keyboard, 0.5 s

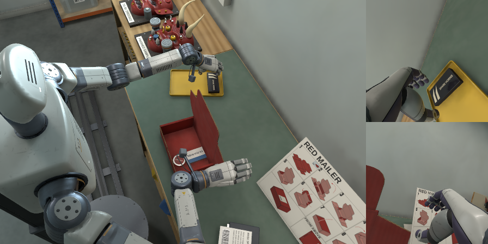R 193 959 426, 63 65 43, 73 -68 -5, 60, tips 15 9 125, 21 84 125, 4 85 125, -13 85 122, -27 87 109. L 131 1094 979, 2 92 38, -100 2 2, 66, tips 15 -6 124, 21 -87 125, 4 -88 125, -13 -88 121, -28 -89 109. Camera 1181, 0 84 54, 100 0 0

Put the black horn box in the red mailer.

L> d12 f1 w8 q2
